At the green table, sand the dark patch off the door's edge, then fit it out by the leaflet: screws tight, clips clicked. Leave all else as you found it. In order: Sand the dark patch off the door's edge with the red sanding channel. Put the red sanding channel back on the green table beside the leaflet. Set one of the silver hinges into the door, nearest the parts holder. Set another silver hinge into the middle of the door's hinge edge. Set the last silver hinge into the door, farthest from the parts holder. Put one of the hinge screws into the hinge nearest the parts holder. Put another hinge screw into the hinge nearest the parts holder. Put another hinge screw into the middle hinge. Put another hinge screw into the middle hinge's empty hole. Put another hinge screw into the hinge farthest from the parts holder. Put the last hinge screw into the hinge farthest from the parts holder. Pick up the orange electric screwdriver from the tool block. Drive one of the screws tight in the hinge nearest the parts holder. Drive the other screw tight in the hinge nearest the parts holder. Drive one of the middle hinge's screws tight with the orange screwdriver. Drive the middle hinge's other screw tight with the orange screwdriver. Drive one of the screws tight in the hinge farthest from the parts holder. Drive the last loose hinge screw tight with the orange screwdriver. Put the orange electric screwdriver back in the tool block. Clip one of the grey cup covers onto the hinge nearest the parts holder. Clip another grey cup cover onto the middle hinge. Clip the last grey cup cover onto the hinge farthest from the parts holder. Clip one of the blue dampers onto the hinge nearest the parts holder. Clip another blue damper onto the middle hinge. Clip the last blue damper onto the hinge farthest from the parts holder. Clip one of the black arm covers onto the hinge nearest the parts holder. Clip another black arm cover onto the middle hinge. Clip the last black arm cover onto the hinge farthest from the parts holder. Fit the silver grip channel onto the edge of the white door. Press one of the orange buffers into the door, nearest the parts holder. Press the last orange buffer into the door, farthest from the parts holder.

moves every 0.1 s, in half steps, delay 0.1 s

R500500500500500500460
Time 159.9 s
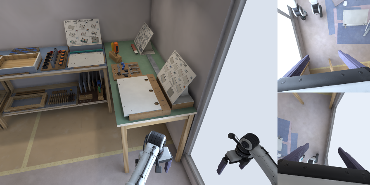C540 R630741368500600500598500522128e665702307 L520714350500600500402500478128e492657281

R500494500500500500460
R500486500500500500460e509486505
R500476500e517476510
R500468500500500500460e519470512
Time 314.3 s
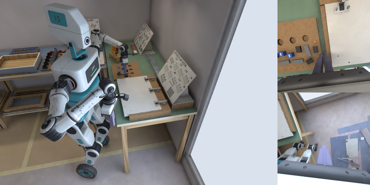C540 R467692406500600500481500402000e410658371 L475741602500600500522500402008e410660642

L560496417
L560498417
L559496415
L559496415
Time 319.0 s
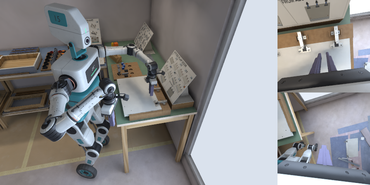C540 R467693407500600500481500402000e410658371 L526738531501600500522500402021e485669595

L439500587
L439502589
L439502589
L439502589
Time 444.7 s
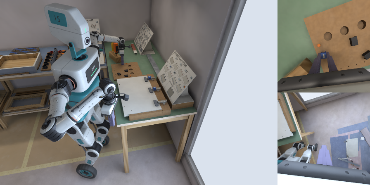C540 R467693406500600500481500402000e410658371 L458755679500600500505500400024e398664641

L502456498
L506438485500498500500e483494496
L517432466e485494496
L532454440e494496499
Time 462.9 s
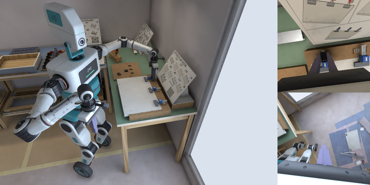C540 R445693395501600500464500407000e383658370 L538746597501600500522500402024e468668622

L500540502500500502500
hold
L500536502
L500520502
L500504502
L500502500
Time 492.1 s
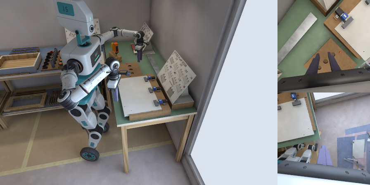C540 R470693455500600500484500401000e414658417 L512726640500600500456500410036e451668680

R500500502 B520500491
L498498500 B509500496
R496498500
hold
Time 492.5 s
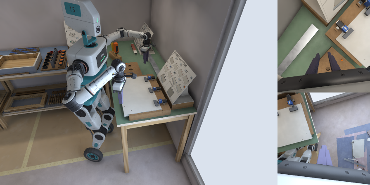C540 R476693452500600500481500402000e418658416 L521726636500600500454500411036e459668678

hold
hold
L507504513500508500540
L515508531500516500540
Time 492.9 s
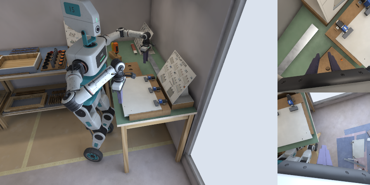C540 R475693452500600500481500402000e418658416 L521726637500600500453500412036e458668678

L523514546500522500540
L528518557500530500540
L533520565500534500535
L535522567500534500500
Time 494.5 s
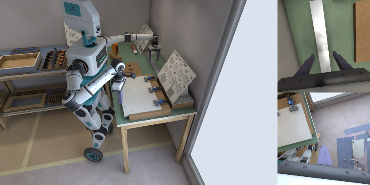C540 R475693452500600500481500402000e418658416 L545750684500600500402500478081e472676667

hold
hold
L500514500
L500528500
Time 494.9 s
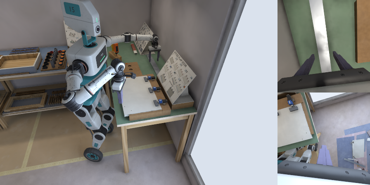C540 R475693452500600500481500402000e418658416 L545750684500600500402500478081e472676667

L500534500
L500532502
L502528500
L500522500
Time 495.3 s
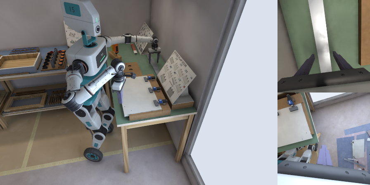C540 R475693452500600500481500402000e418658416 L545757684500600500402500478081e474679665

L500512500
hold
hold
L500498500500500502460
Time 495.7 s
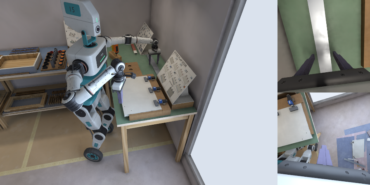C540 R475693452500600500481500402000e418658416 L546760684500600500402500478081e474680664

L500500500500500502460
L500500500500500500460
hold
L500500500500500500460
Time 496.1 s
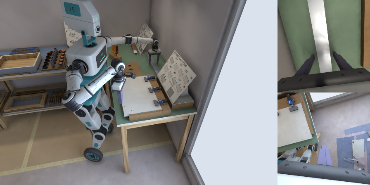C540 R475693452500600500481500402000e418658416 L545760685500600500403500478060e474680664

L502500498500502500490
L502500498500502500490
L500500500500500500490
hold
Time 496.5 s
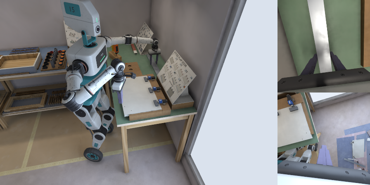C540 R475693452500600500481500402000e418658416 L546760684500600500402500478055e475680664

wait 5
L498500500
hold
hold
hold
L500482500
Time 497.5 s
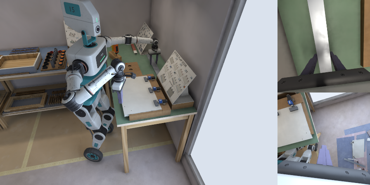C540 R475693452500600500481500402000e418658416 L545760684500600500402500478055e474680664

L500462500
L500440500
L500424500
L500414500
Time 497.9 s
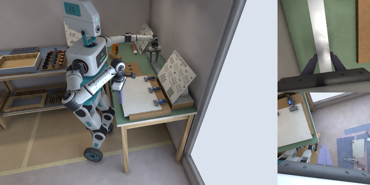C540 R475693452500600500481500402000e418658416 L545748684500600500402500478055e473675667

L498412496
L494420481
L488432465
L483454452
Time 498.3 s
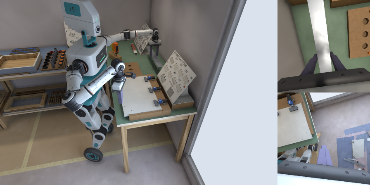C540 R475693452500600500481500402000e418658416 L544730680500600501402500478055e470669670

L480476446
L481490456
L489492469
L494496485
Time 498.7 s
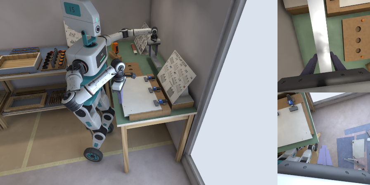C540 R475693452500600500481500402000e418658416 L540726671500600501402500478055e466669673

hold
hold
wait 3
L502498500
hold
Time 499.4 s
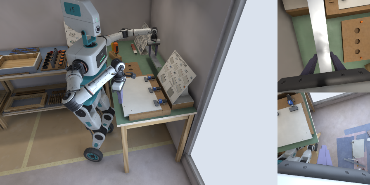C540 R475693452500600500481500402000e418658416 L540726670500600500402500478055e466669673

hold
hold
B495500495
B484500482
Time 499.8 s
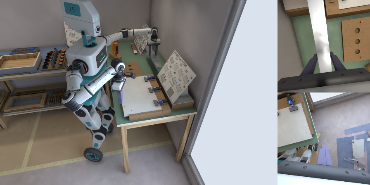C540 R474693452500600500481500402000e416658416 L541727670499600500402499479055e466669673

L500496498 B469501464
R492498499 L498494496 B457502450
R492498499 B451502443
L498498500 B453502445
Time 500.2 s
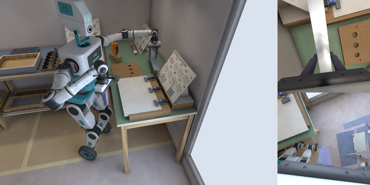C540 R442693446500600500467500405000e380658419 L539726652500600500400500492055e466669666

B462502454
B475501470
R506502499 L502502502
R508502499 L502502504
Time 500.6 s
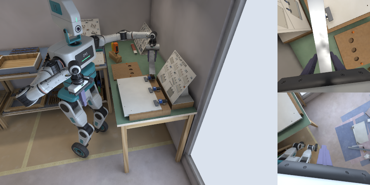C540 R419692445501600500458500409000e355658424 L536726641500600500400500502055e465669662

hold
R500500500
hold
hold
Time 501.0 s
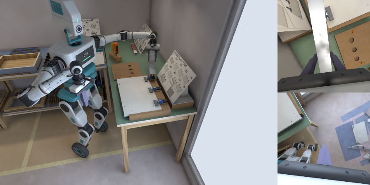C540 R421693445500600500459500409000e357658424 L536726642500600500400500502055e465669662

hold
hold
hold
hold
L488500483
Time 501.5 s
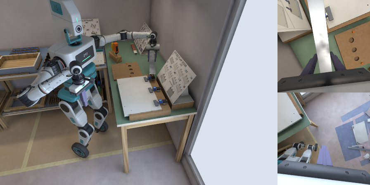C540 R421693445500600500459500409000e357658424 L536726642500600500400500502055e465669662

L474500463500498500500
L460500442500496500500
L448500429500494500500
L443502420498494502500
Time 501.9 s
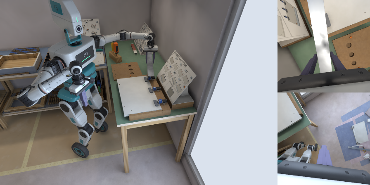C540 R421693445500600500459500409000e357658424 L528727630501600501400501499055e462669665

L441502416498496502500
L439502414498496500500
L439502414498494500500
L438504412498494502500
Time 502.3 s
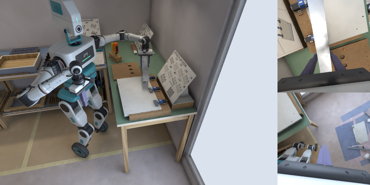C540 R421693445500600500459500409000e357658424 L515727611501600500400501495055e462671664

L438504412500496502500
L441504414500496502500
L441506414498494502500
L439506414498494500500e528508461
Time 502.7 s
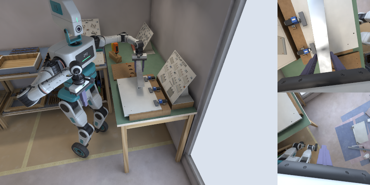C540 R421693445500600500459500409000e357658424 L501729592500600500400500490055e468674658

L439508414500496500500
L441508414498496500500
L441508414498494502500
L441510416498494502500
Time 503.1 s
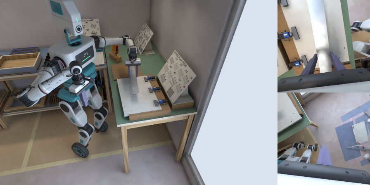C540 R421693445500600500459500409000e357658424 L486731570500600500401500485055e475677645

L441512416500496500500
L439512414500496500500
L441510414498494500500e521508413
L441510416498494500500e519490415
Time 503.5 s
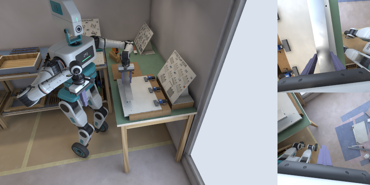C540 R421693445500600500459500409000e357658424 L474733554500600501402500482055e480680627

L443514418498496500500e513494416
L453530433498496500500e503512429
L464544449
L479542472
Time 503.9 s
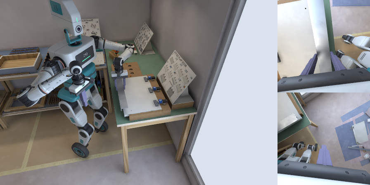C540 R421693445500600500459500409000e357658424 L463740538500600500402500479055e481682611

L493534491
L500518498
hold
hold
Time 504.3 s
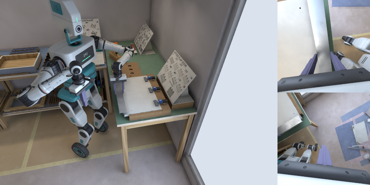C540 R421693445500600500459500409000e357658424 L462745537500600500402500479055e481684610

L500506500500498500500
L502512498
L504512500
L504510500
L502510502
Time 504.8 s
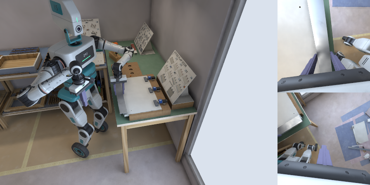C540 R421693445500600500459500409000e357658424 L463747537500600500402500478055e480686610

L502508502
L500508500
L500508500
L500506498
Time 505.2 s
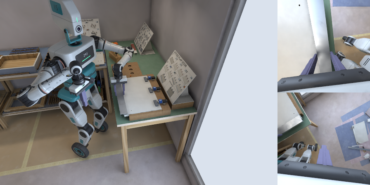C540 R421693445500600500459500409000e357658424 L463750537500600500402500478055e480687610

hold
hold
L500500500
L500500500500500502511
